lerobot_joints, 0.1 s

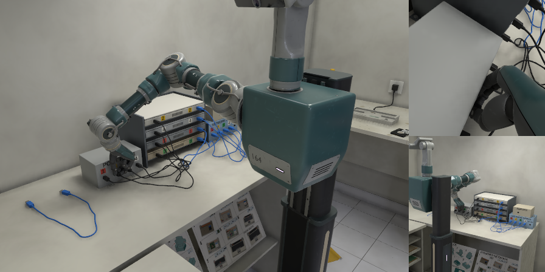R joints 37 99 -67 99 -101 83 -2, 270 -586 49, 24 -15 -96, -95 -22 -21, 6, tips 14 37 123, 22 59 125, 6 58 125, -10 43 56, -22 42 51. Torso joints 722. Base. Camera 615 498 639, -52 -76 -38, -82 57 -1
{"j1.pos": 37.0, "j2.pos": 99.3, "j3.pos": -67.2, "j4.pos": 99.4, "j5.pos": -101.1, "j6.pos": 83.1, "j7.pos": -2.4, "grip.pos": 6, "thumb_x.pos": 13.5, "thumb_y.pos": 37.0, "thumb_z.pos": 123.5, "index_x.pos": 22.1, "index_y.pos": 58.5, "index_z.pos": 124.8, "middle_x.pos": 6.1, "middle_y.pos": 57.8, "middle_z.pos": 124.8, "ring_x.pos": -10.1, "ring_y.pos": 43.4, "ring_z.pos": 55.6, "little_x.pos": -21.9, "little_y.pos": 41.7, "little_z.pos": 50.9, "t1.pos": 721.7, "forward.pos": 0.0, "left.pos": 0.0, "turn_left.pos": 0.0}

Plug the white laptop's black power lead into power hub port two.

{"j1.pos": 36.8, "j2.pos": 99.6, "j3.pos": -67.2, "j4.pos": 100.6, "j5.pos": -101.1, "j6.pos": 83.1, "j7.pos": -1.8, "grip.pos": 0, "thumb_x.pos": 22.5, "thumb_y.pos": 82.1, "thumb_z.pos": 94.1, "index_x.pos": 19.2, "index_y.pos": 35.7, "index_z.pos": 113.7, "middle_x.pos": 4.3, "middle_y.pos": 33.5, "middle_z.pos": 110.6, "ring_x.pos": -10.2, "ring_y.pos": 43.0, "ring_z.pos": 55.6, "little_x.pos": -21.4, "little_y.pos": 41.3, "little_z.pos": 50.9, "t1.pos": 721.6, "forward.pos": 0.3, "left.pos": -0.8, "turn_left.pos": 0.0}
